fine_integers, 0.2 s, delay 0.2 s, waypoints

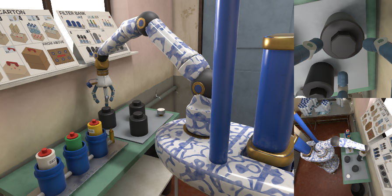R 635 18 158, 6 0 -100, 88 -47 6, 66, tips 0 -41 147, 35 20 146, -35 20 146. Base. Camera -276 679 541, 64 -70 -32, -75 -66 -5
63513,1828,15766,26635,15992,820,6566,0,-4084,14664,3547,2038,14647,-3541,2016,14625,0,0,0

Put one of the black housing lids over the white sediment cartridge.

63864,1454,13718,27749,14108,872,6642,0,-4144,14656,3635,2108,14639,-3545,2014,14619,0,28,1
